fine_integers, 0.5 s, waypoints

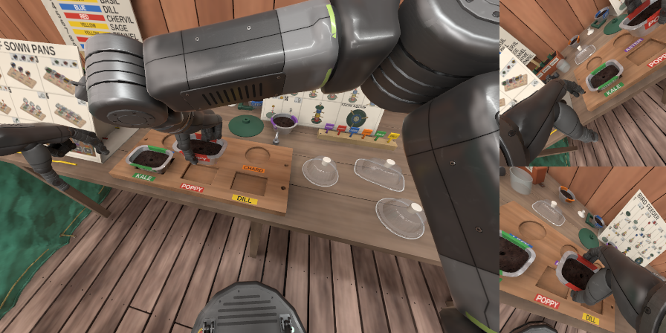R 462 99 114, 0 -1 -100, 95 -32 0, 58, tips 16 12 124, 24 87 125, 7 83 125, -10 42 56, -22 42 51. L 428 359 103, 3 -1 -100, -95 29 -4, 88, tips 15 5 124, 24 -98 125, 6 -98 125, -10 -40 66, -22 -39 60. Base. Camera 174 -1 395, 63 -4 -77, -4 -100 1
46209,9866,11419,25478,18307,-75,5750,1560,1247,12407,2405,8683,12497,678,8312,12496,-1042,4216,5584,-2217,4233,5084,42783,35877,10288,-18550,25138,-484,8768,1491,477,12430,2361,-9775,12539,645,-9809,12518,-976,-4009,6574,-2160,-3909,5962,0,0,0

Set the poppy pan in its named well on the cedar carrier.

46183,12423,9190,25136,18853,-19,4251,1636,2406,12325,2356,7940,12509,652,7613,12393,-1063,4238,5573,-2177,4233,5068,42810,35836,10297,-18543,25133,-463,8777,1520,526,12425,2366,-9798,12538,638,-9873,12499,-977,-4009,6579,-2143,-3911,5973,5,-19,-2
